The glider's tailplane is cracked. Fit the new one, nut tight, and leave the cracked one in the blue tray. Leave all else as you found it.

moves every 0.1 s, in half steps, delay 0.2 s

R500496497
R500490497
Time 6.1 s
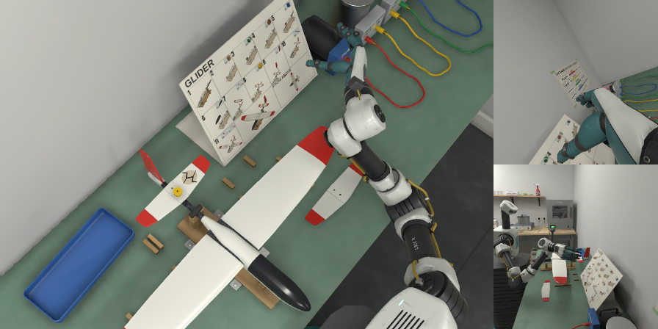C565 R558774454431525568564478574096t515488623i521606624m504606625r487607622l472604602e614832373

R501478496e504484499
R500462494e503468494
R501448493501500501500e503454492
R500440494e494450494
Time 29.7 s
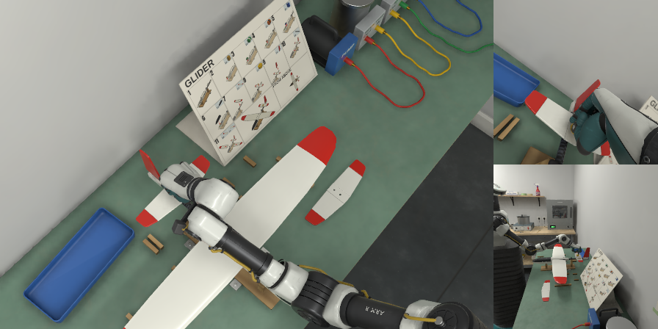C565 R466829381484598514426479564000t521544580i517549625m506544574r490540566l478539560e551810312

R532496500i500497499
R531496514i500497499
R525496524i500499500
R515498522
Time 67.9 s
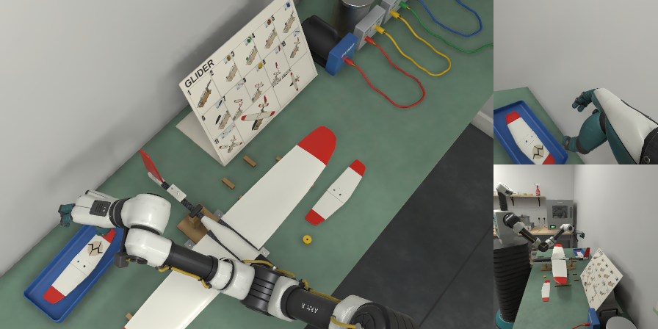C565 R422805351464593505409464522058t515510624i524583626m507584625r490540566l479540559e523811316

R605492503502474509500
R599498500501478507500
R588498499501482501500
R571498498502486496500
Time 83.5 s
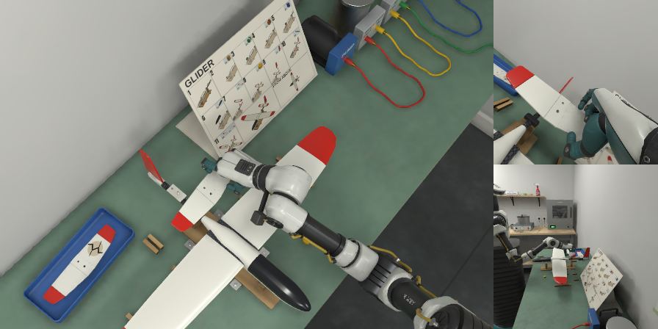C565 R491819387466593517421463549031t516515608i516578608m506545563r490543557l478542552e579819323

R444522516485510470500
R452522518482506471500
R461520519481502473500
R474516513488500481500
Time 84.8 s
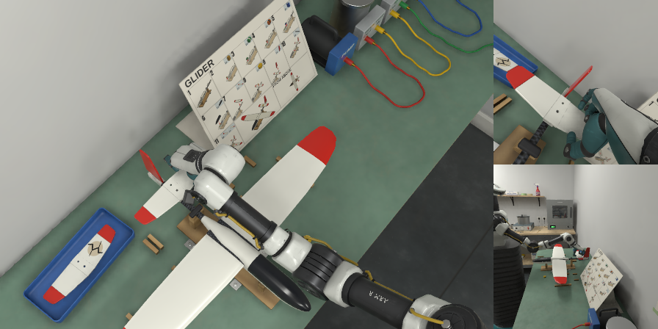C565 R474830392498600501420498559031t516515608i516578608m506545563r490543557l478542552e551801324

R505494496
hold
hold
hold
R499498497498500499500
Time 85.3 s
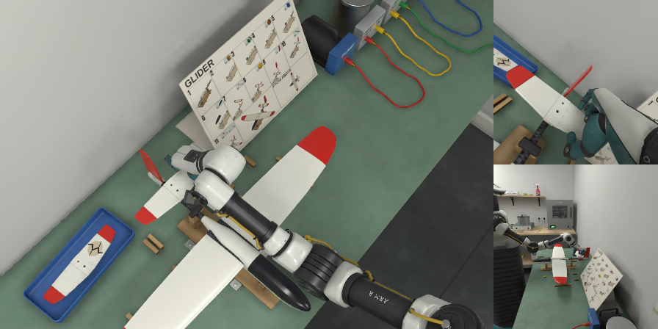C565 R475829392498600501420497559031t516515608i516578608m506545563r490543557l478542552e552801324

R499500497
R501502498496500500500
R501502498494500499500
R501502498494500499500
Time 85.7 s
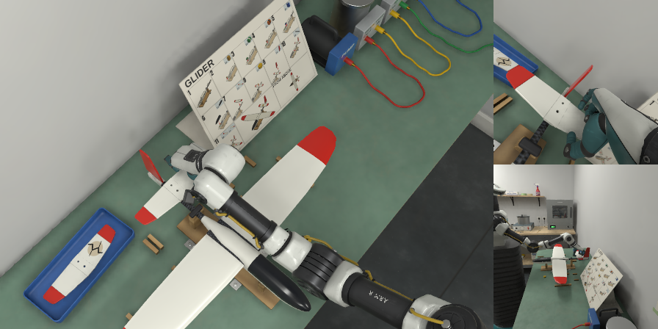C565 R475830392498600500419499559031t516515608i516578608m506545563r490543557l478542552e551801324

R501502498
R501502498498500499500
R501502498
R501502498
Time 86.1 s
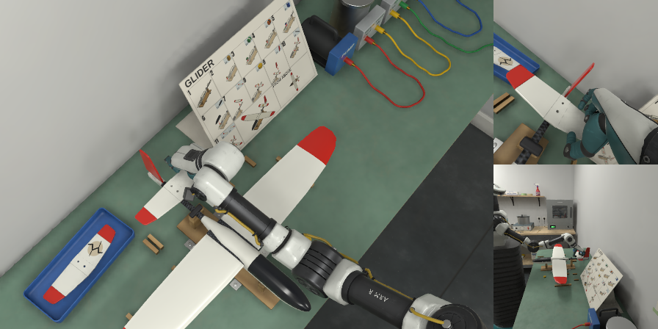C565 R475831392499600497419501559031t516515608i516578608m506545563r490543557l478542552e551800325

R502504497
R502504497
R500506496
R499506497
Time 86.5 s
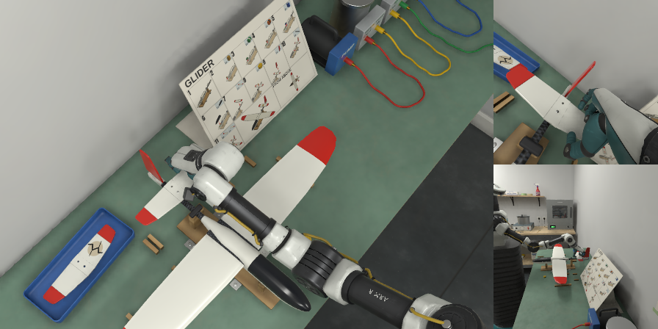C565 R475833392499600496420502559031t516515608i516578608m506545563r490543557l478542552e551800325

R499506497
R501502498
R502500497
hold
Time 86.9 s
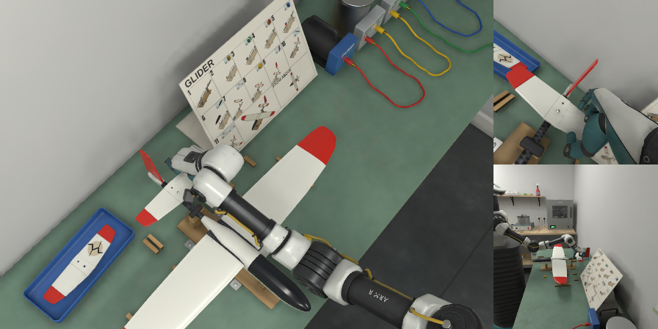C565 R475835392499600496420502559031t516515608i516578608m506545563r490543557l478542552e551800325

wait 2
Rt500506499i500494499
Rt501500500i500499500
Rt500498502i500502503
Rt499495507i500503506
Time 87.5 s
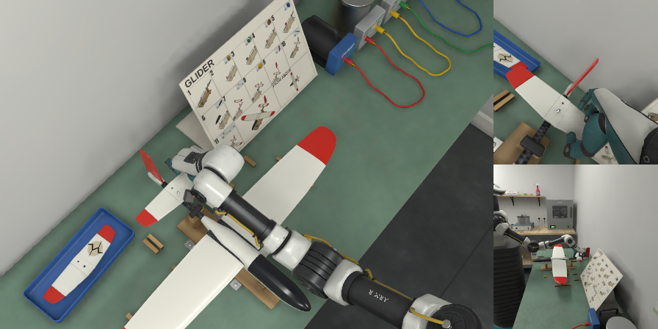C565 R475835392499600496420502559031t516515608i516578608m506545563r490543557l478542552e551800325

Rt499494508i500504508m500499503r500500502l500500502
Ri499505507m500499506r500498503l500498504
Rm500498507r501496504l500499503
Rt499499501m500500506r500498505l501498504
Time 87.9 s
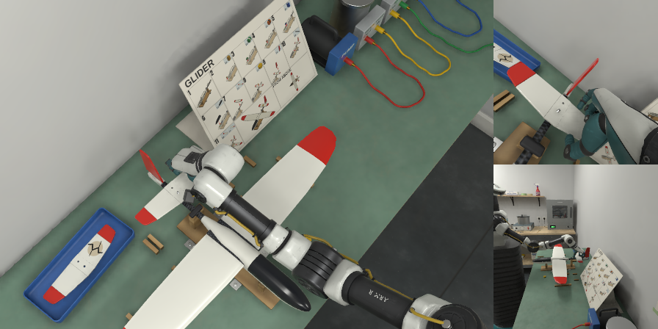C565 R475835392499600496420502559038t516510615i516582615m506545564r490543557l478542552e551800325

Rm500500505r500500504
R499492497r500501503l501499503
R499488497m500500502r500500502
R502484497r500500502l500500502
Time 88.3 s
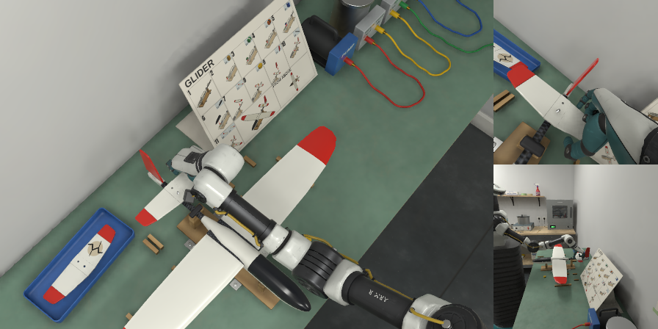C565 R475835392499600496420502559041t515508617i515585619m506544572r490540563l478539557e551800325

R503480495
R507476492500502500500
R509472489503504499500
R513472486503506499500
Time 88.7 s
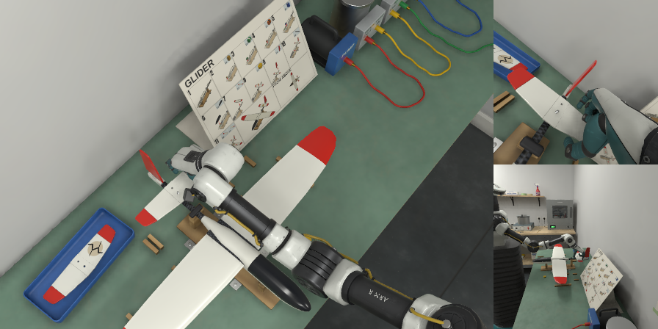C565 R475833392499600496420502559041t515508617i515585619m506544574r490540566l478539560e551800325

R514470485503506499500
R514468485503508499500
R513468486504508498500
R512472488504506498500
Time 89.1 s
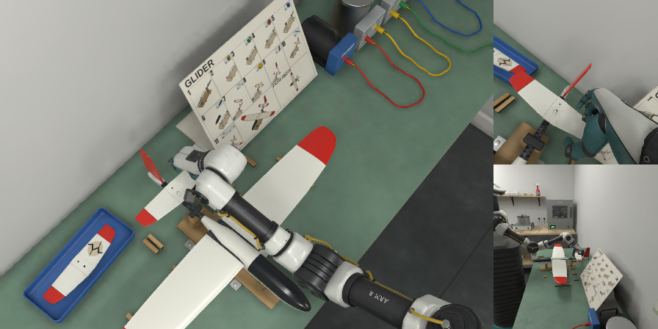C565 R477827390499600498422501563041t515508617i515585619m506544574r490540566l478539560e552802324

R508480491
hold
R502494497500500500500
hold
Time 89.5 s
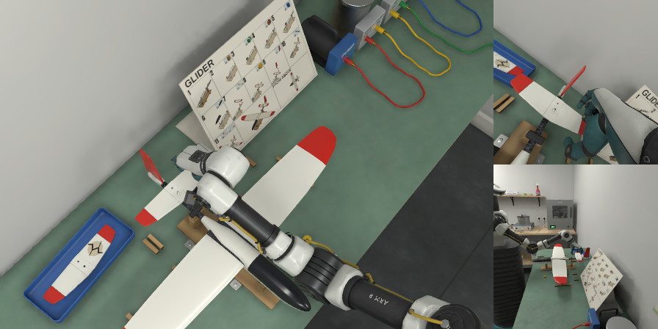C565 R479823389500600500424500565041t515508617i515585619m506544574r490540566l478539560e552803323

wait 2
Rt501498501i501503502m500500504
Rt501492505i503510506m499504522
Rt501486506i506515506m499527543
Rt495484504i507512504m500552544
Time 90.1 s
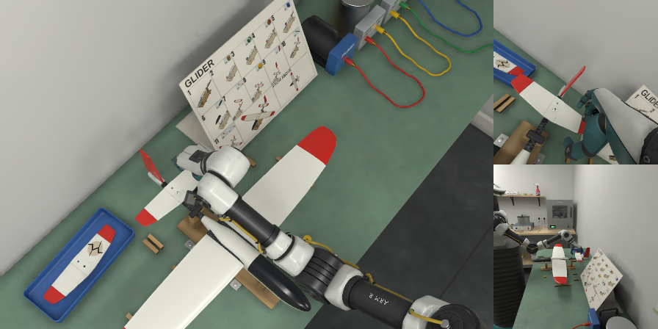C565 R479823388500600500424500565044t515507618i515588620m506543577r490540566l478539560e552803323

Rt498489501i506509500m501555526
Rt502494499m501533506
Rt503498499m501516499
Rm500506500
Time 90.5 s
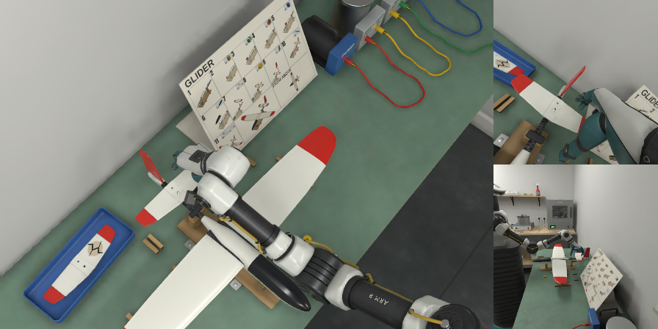C565 R479823389500600500424500565096t514489623i524605625m506600626r490540566l478539560e552803323

hold
Rm500501500
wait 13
R526494487508506507500t500513502i500493501m500492500
R555490474517514515500t500519502i500488501m500487500
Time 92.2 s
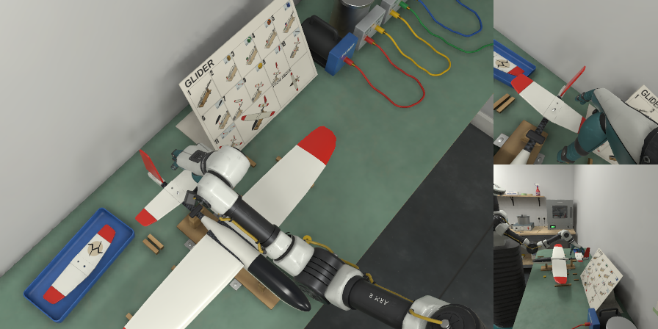C565 R479823389500600500424500565096t515488622i524605625m506606625r490540566l478539560e552803323

R588488461524516519500t499517501i500490500m500487500
R602482455526516520500t499512500i500494498m500488500
R613484453524516519500t500511500i500493499m500488500
R616484452522518518500t500512500i500489500m500488500
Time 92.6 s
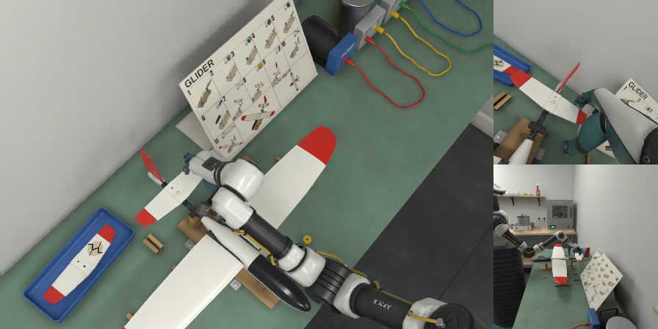C565 R490822384491599511430486570071t515506624i524592626m506593625r490540566l478539560e567818316

R615486454518524513500t500511500i500487500m500488500
R613488453515530511500t500508500i500488500m500488500
R612494452512534507500t500501500i500490500m500495500
R612498452509536505500t500502500i500495500m500496500
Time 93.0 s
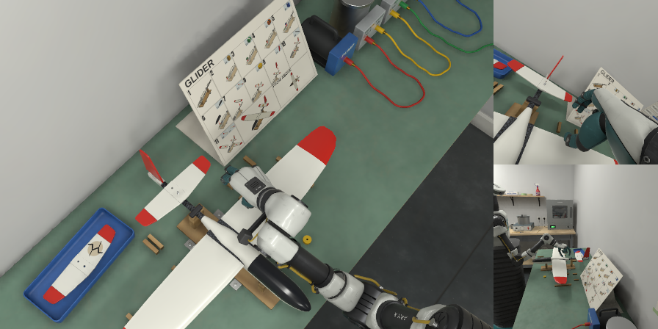C565 R509819377483595526441469575047t515518624i524581625m506579625r490540566l478539560e584827309

R612500454505538503500t500500499i500499500m500499500
R611500456501540503500t501508498i500498499m500495499r500500499l501500498
R606508457499538502500t500502500i500498500m500499500r500499500l501500500
R596516463497534501500t501508499i500494499m500496499r500500498l501500498
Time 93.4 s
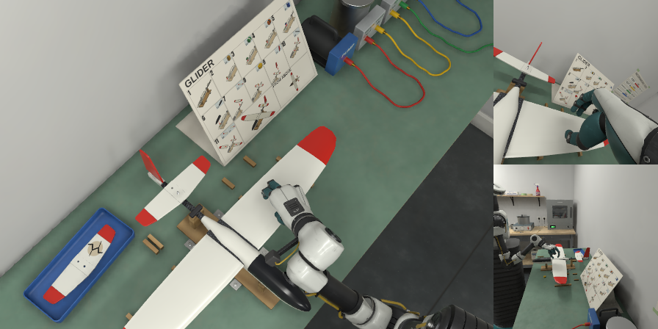C565 R534819368487592536464462585035t515522624i524573625m506572625r490540566l478539560e603832294

R574538472492528498500t500500501i500499500m500499500r500500501l500500501
R551556481485524498500t500497501i500501501m500501501
R523578492476520498500i500503501l500500501
R506590501468516495500
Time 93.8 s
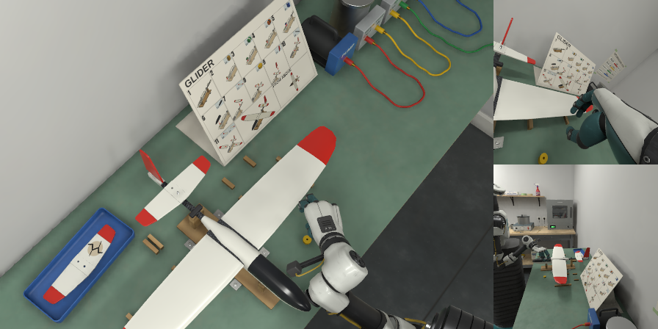C565 R551824362493594535483465592026t516527624i524569625m506569625r490540565l479539559e615832286

R497594505465512493500
R497586505465512496500t500499500
R496568502469516498500
R497552501475518499500
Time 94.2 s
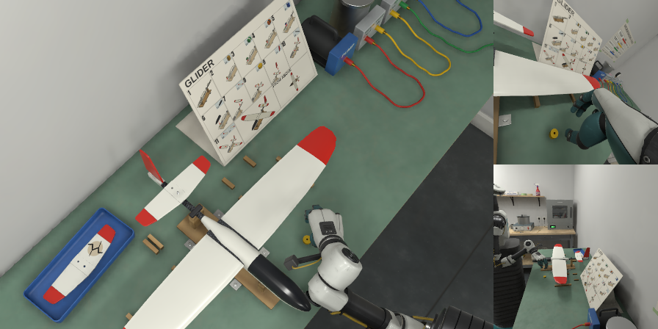C565 R554842361499599515492485599032t515523624i524571626m506570626r490540566l479539560e618831292

R498532499484512500500
R498520499
hold
hold
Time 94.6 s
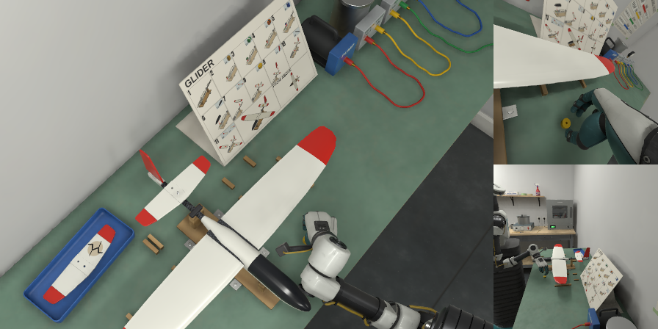C565 R553851361500600500502500600033t515523624i524571626m506570626r490540566l479539560e617831295

R499498497
hold
hold
hold
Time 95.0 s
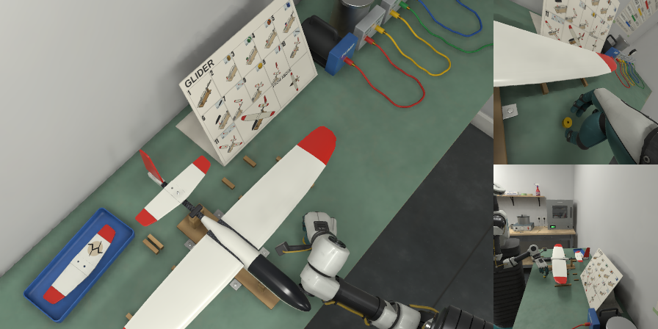C565 R554853361500600500502500600033t515523624i524571626m506570626r490540566l479539560e617831295

hold
R496498500
hold
R496498500
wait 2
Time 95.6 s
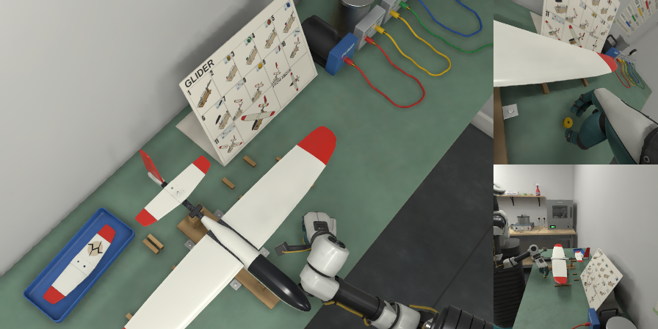C565 R553853361500600500502500600033t515523624i524571626m506570626r490540566l479539560e617831295

R498504499
R498510499
R498516499
R499518502
R500518500
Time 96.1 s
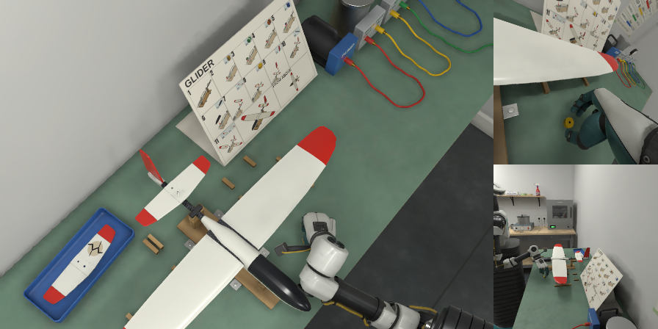C565 R553855361500600500502500600033t515523624i524571626m506570626r490540566l479539560e617831295

R498516499
R499512497
R498508499
hold
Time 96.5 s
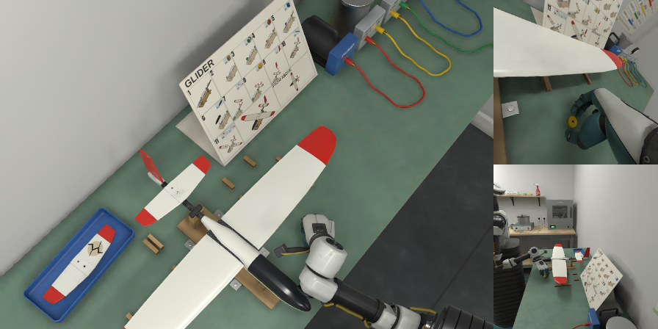C565 R553858362500600500502500600033t515523624i524571626m506570626r490540566l479539560e618831294

hold
hold
Rt500505500i500494500m500494500
hold
Rt500505500i500494500m500494500
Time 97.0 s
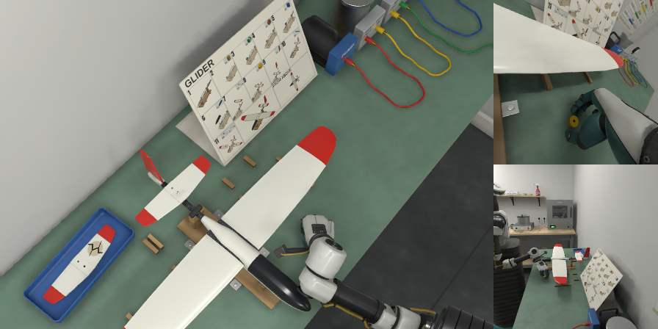C565 R553859362500600500502500600033t515523624i524571626m506570626r490540566l479539560e618831293

Rt500505500i500494500m500495500
Rt500504500
Rt500504500
Rt500504499i500498499m500497499r500500499
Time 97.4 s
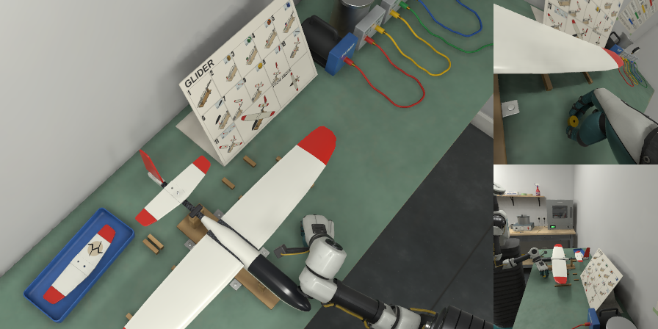C565 R553859362500600500502500600018t515530625i524562626m506563626r490540566l479539560e618831293

Rt500508497i499496498m500495497r500500497l500500498
R498496499t500511496i499495498m500494497l501500497
R498488499m500494497r500500497
R498476499r500500497l501501497
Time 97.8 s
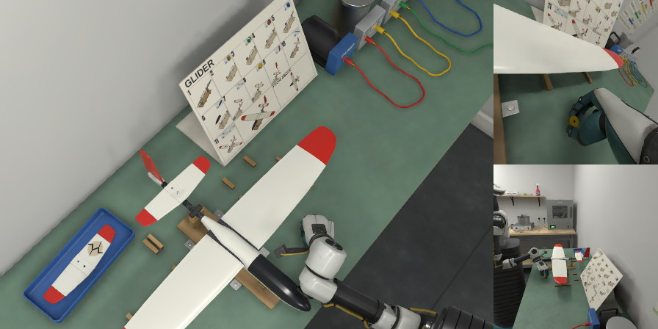C565 R553859362500600500502500600015t516531624i523560625m506562625r490540564l479539558e618831293

R498464499r500500497
R499450497503500499500r500500497l500500498
R499434497504500500500r500500497l500500498
R498418496510500499500
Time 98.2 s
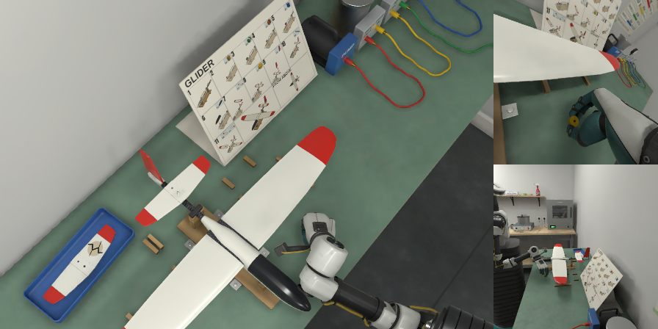C565 R553854362500600500502500600015t515531624i523560625m506562625r490540561l479540555e617831295

R498404496517500498500r500501498l500501498
R497396494524500498500
R497394494529500498500
R498406492528500500500r500501499l500501499
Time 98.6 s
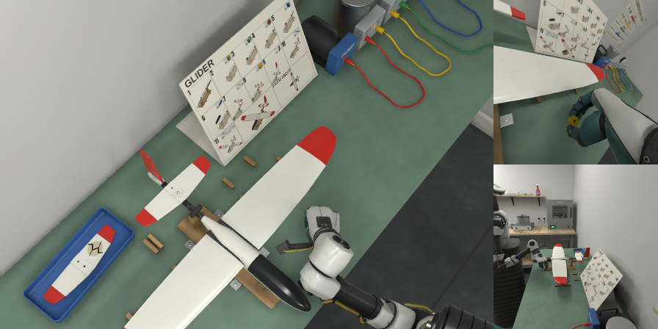C565 R553838362500600508502492600015t515531624i523560625m506562625r490541558l479540553e613831296

R499422495523500500500
R500448496517500498500
R499474497r499501499l500501499
hold
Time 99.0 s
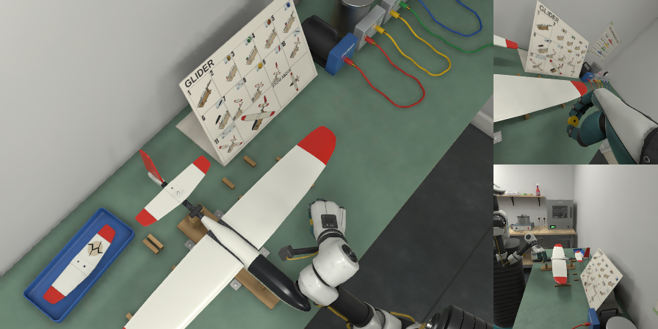C565 R553821361500597525502475597015t515531624i523560625m506562625r490542557l478541552e603833291

hold
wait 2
R480496502498490499500
R459494506497480498500
R439490513496470495500
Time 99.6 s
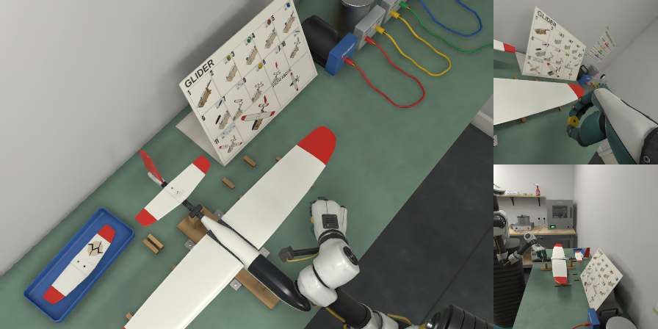C565 R553820361501596527502473596015t515531624i523560625m506562625r490542556l478542551e601833290

R427490513496466495500
R421490516498462496500
R419490515499464497500
R420488514507466500500
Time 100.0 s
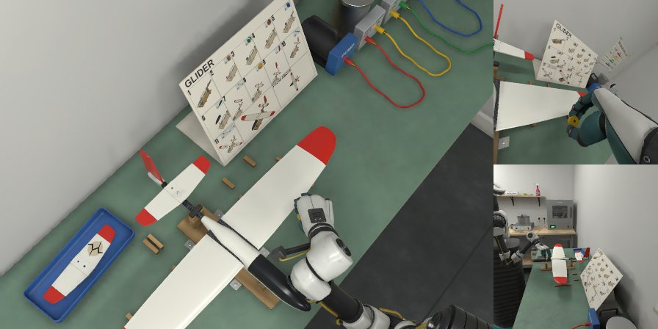C565 R543819364499597525484475596015t515531624i523560625m506562625r490542556l478542551e594832294

R420488511511470502500
R420490511510468503500
R419490515503466502500
R421492516498462499500
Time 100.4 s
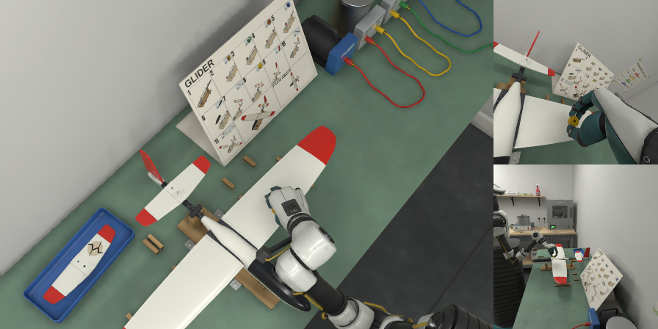C565 R526817367493596527461472588015t515531624i523560625m506562625r490542556l478542551e583830296

R420494518495460497500
R421498516493458496500
R421500516493458496500
R421500516493458496500
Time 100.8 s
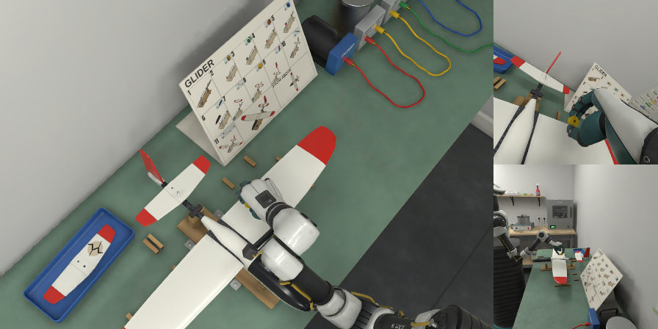C565 R512816370489596524442474577015t515531624i523560625m506562625r490542556l478542551e579827302

R421500516493458496500
R421500516493458496500
R421502516493458496500
R423502517492458498500
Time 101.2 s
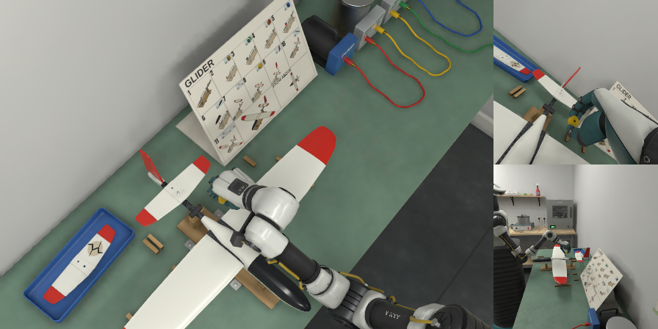C565 R494817374486598515419480556015t515531624i523560625m506562625r490542556l478542551e569819314

R424502518493458496500
R432508521494462494500
R441514521493468492500
R455520522494478483500
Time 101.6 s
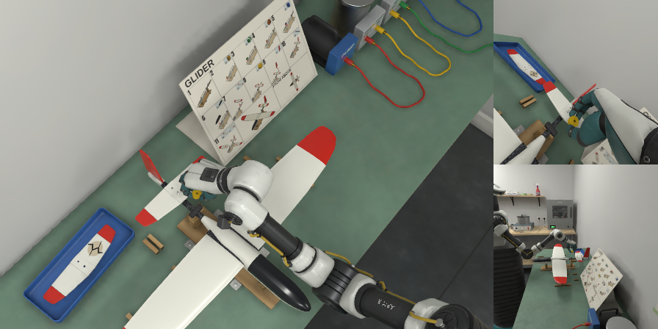C565 R479818377487599506406486532015t515531624i523560625m506562625r490542556l478542551e559809322

R466520522495486476500
R478518515497494482500
R488516509
R496512502
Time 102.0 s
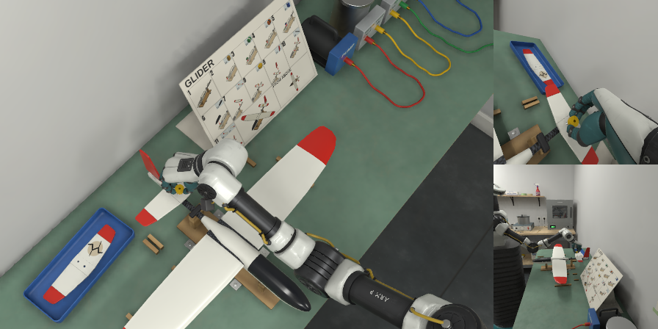C565 R470823382498600500402498519015t515531624i523560625m506562625r490542556l478542551e549796326

R500506500
hold
hold
hold
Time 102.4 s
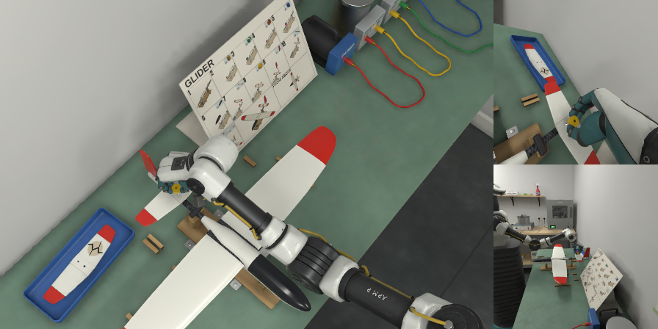C565 R469825383500600500402500519015t515531624i523560625m506562625r490542556l478542551e548796326

R500496496
hold
R503496495
R503494495
R503494495
hold
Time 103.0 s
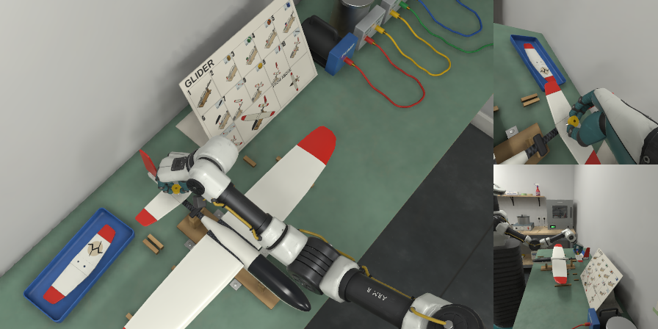C565 R469826383500600500402500519015t515531624i523560625m506562625r490542556l478542551e548796326

hold
hold
R502498497
R502500497
hold
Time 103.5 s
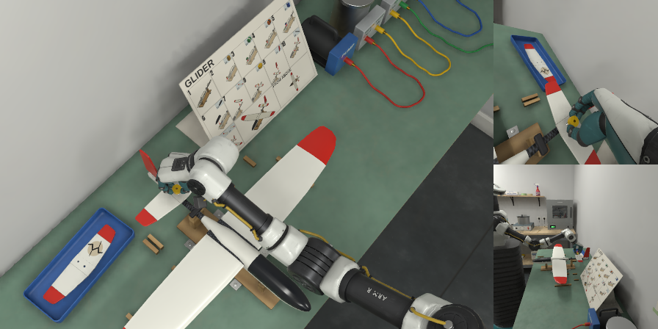C565 R469825382500600500402500519015t515531624i523560625m506562625r490542556l478542551e548796326

R501500498
R501502498
R501502498
R502502497
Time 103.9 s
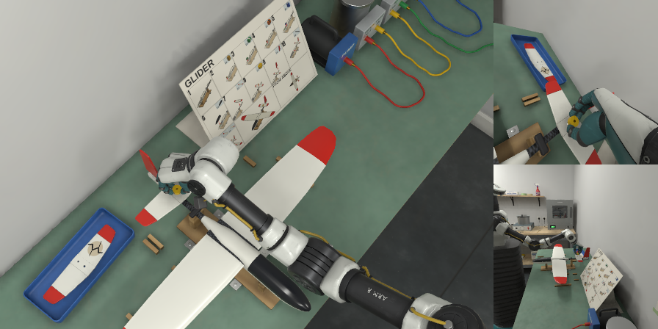C565 R469826382500600500402500519015t515531624i523560625m506562625r490542556l478542551e549796326

R502502497
R502504497
R501502498
R501504498
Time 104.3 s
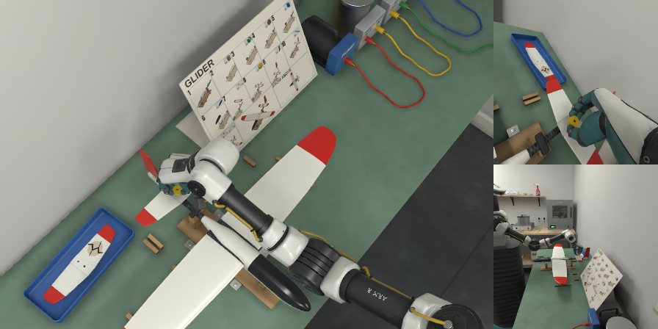C565 R469828382500600500402500519015t515531624i523560625m506562625r490542556l478542551e549797326

R501502498
R502502497
R502502497
hold
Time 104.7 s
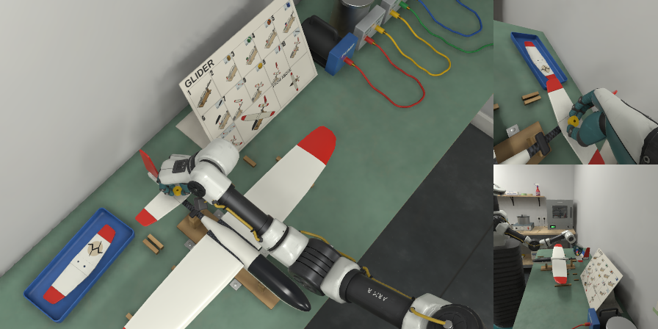C565 R469829383500600500402500519015t515531624i523560625m506562625r490542556l478542551e549797326

R502498497
hold
hold
R501498498500520500500
R501498498500542500500
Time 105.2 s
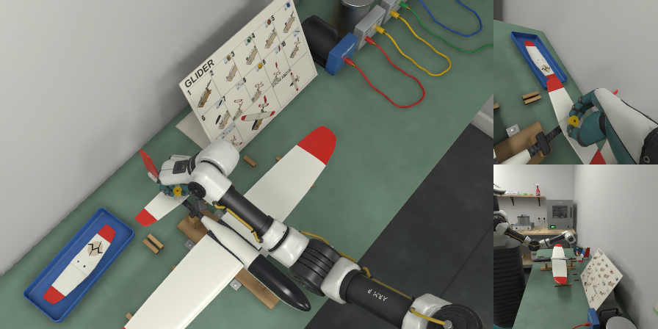C565 R469829383500600500402500519015t515531624i523560625m506562625r490542556l478542551e549797326

R501498498500560500500
R501498498500570500500
R501498498501576498500
R502498497501576498500
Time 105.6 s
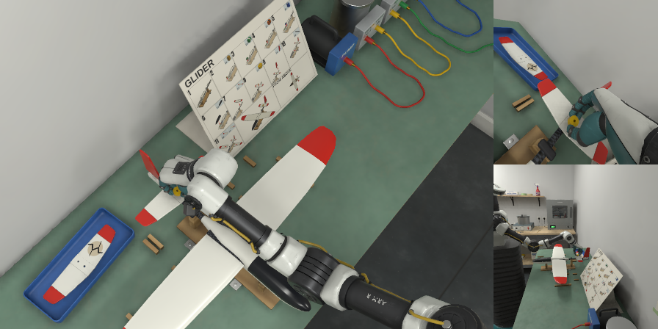C565 R469829383500600500414500551015t515531624i524560625m506562625r490542556l478542551e548801320

R502498497501568498500
R502498497500556500500
R502498497500534500500
hold
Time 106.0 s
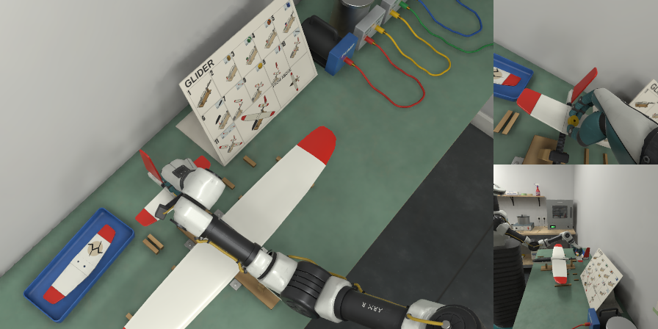C565 R469829383500600500446500584015t515531624i524561625m506562625r490542556l478542551e544801314

R502498497501502498500
hold
hold
hold
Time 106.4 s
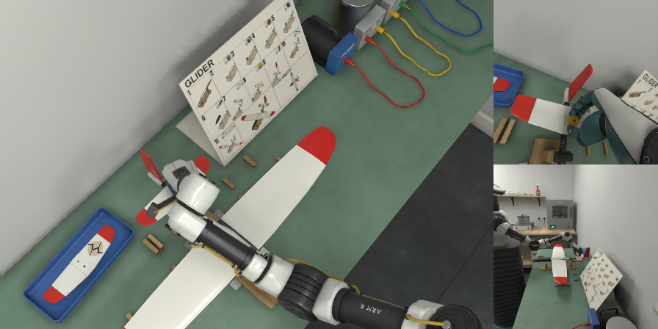C565 R469829383500600500451500587015t516531624i524561625m506562625r490542556l478542551e543800313

Rt500505499i500498500m500496499
R502494497t501500500i500499500m500499500
R502488497t500498500i500502500m500502500
R502482497502498501500t500496500i500504500m500504500
R503476495502492504500t499494500i500508499m500507499r500499502l500499501
R504474493506486506500i500507500m500506500r501497503l501498505
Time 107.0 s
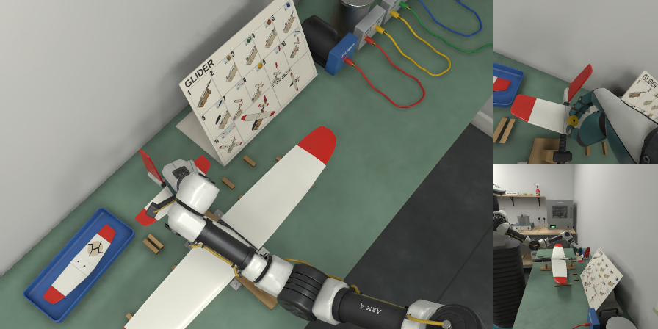C565 R469828383500600500451500587020t516529624i524563625m507564625r490542556l478542551e543800313

R507476492511478509500r500499506l500499503
R508478491515472511500m500501500r500499504l501498505
R512482488516468512500r500500503l500500503
R512482488515468514500r500500502
